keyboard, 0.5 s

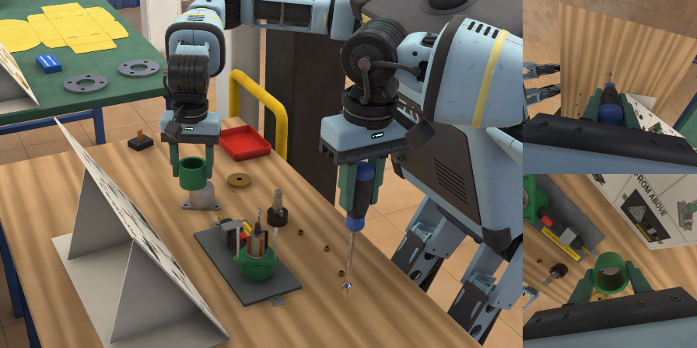R -123 717 1204, 0 100 0, -100 0 6, 55. L 142 515 802, -1 100 0, -90 -1 -44, 29. Base. Camera 849, 1 51 86, 100 -2 0

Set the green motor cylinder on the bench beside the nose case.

R> a77 f58 w100 x10 L> x29
